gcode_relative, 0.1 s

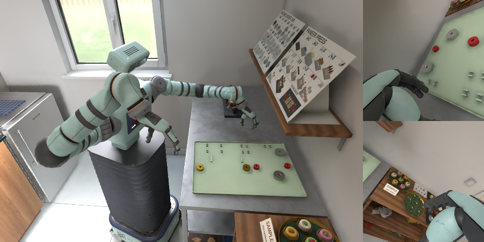R 455 -326 437, 0 0 -100, 100 0 0, 81, tips 13 -10 103, 18 89 104, 3 90 105. L 602 327 111, 0 -1 -100, -100 8 0, 49, tips 13 -8 104, 20 -70 106, 6 -70 105. Base. Camera 749 -751 874, -39 73 -57, 90 44 -4

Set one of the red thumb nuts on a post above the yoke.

T2 G91 G1 X9.9 Y-20.7 Z-6.8 A0.1 B0.2 C-1.3 S50.0
